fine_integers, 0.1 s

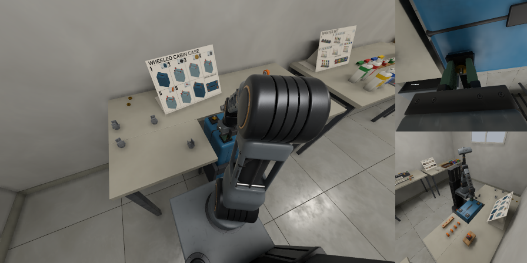R 336 -147 54, 0 0 -100, -1 -100 0, 22. Base. Head -22 52. Camera 9 138 612, 57 -23 -79, -38 -93 0
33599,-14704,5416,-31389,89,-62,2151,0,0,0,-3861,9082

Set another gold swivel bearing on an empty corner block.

33593,-14692,5383,-31389,88,-52,3952,0,-1,-2,-3861,9082
